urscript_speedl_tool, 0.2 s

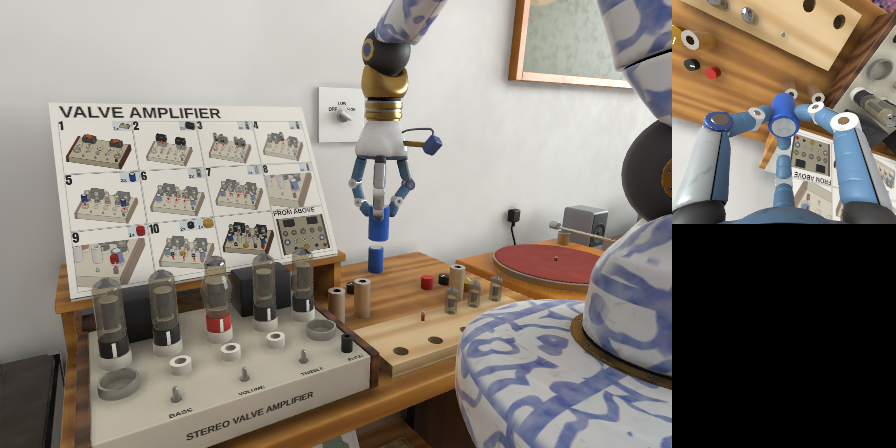R 75 156 702, -1 100 2, -93 0 -37, 28, tips 0 -22 145, 19 11 146, -19 11 146. Base. Camera 1151, 0 25 97, 100 -1 0

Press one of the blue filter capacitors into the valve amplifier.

speedl(in_tool([0.114, 0.203, -0.067, 0.00, 0.02, -0.28]), a=5)
rq_move(232)
set_thumb([0.000, 0.000, 0.000])
set_index([0.000, 0.000, 0.000])
set_middle([0.000, 0.000, 0.000])
set_base([0.000, 0.000, 0.00])
